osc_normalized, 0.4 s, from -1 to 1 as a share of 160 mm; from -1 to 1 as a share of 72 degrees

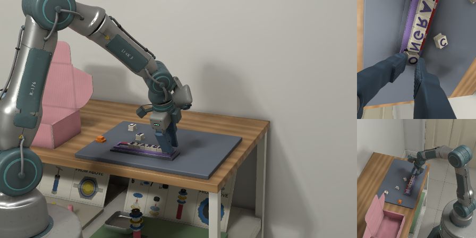R 417 -332 55, 33 -8 -94, 92 -21 34, 19. Base. Camera -1210 -671 739, 92 18 -34, 18 -98 -2

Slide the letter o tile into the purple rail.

[0.015, -0.002, -0.023, -0.002, -0.014, 0.000, 0.62, 0.000, 0.000, 0.000]
